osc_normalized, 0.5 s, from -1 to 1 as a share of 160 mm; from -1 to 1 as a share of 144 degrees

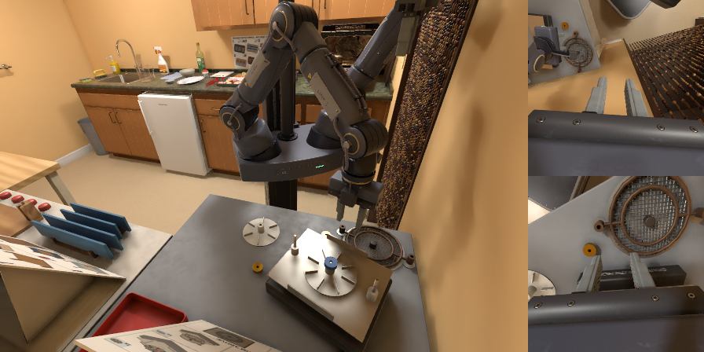R 494 -1 94, 1 0 -100, 80 61 1, 38. L 354 159 453, 0 0 -100, -61 79 0, 24. Base. Camera 884 -286 539, -82 15 -56, 22 97 -6

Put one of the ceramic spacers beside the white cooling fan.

[0.606, -0.175, 0.320, 0.000, 0.000, 0.000, 0.30, 0.002, -0.001, 0.000, 0.000, 0.000, 0.000, 0.56, 0.000, 0.000, 0.000]
